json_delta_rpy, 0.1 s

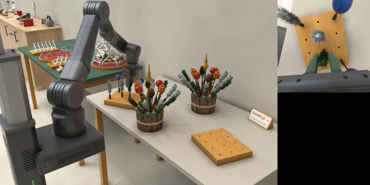R 564 278 125, -7 16 -98, 92 39 0, 27. Base. Camera -312 -1103 756, 52 76 -39, 82 -57 -3

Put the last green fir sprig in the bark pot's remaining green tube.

{"arm": {"position": {"x": 0.3, "y": 0.0, "z": -0.2}, "grip": 0.22}}
